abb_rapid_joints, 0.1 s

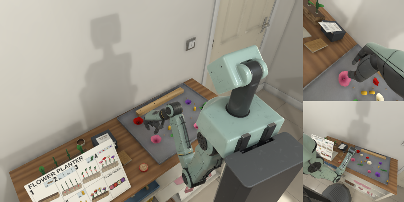R joints 4 7 128 20 -101 -23, 534 54 116, 1 1 -100, 88 48 1, 15, tips 19 32 148, 20 80 150, 8 53 90, -13 49 80. Torso joints 635. Base. Camera -337 438 1215, 68 -30 -67, -41 -91 -1
MoveAbsJ [4.1,6.8,128.3,20.0,-101.4,-22.7], vmax, fine, tool0;
g_MoveTo 14.8;
Set_thumb [19.5,32.4,148.2];
Set_index [20.2,80.0,149.8];
Set_middle [8.3,52.6,89.9];
Set_ring [-13.3,48.6,79.8];
Set_torso [634.7];
Set_base [0.0,0.0,0.0];

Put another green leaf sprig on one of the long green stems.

MoveAbsJ [14.0,7.3,125.6,26.0,-103.4,-32.1], vmax, fine, tool0;
g_MoveTo 14.5;
Set_thumb [19.6,32.3,148.2];
Set_index [20.0,80.3,149.7];
Set_middle [8.3,52.2,89.4];
Set_ring [-13.2,48.6,79.9];
